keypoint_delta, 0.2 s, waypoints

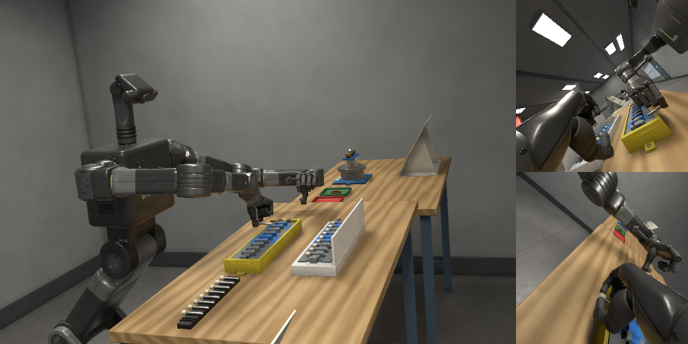R -53 546 1963, 4 99 12, 35 -12 93, 1, tips 18 34 107, 19 56 108, 7 44 67, -10 42 59, -22 40 54. L 102 477 2030, -23 57 -79, 16 82 55, 22, tips 17 -22 107, 17 -73 108, 7 -44 74, -10 -40 66, -21 -39 59. Base. Camera 580, -2 18 98, 99 11 0

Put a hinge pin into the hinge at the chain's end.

R501500500508500500504501492t500502499i500497498m500500500r500500500l501500499 L500500500499496498501504502t500500500i500500500m500501499r500500500l501500499 B500500500
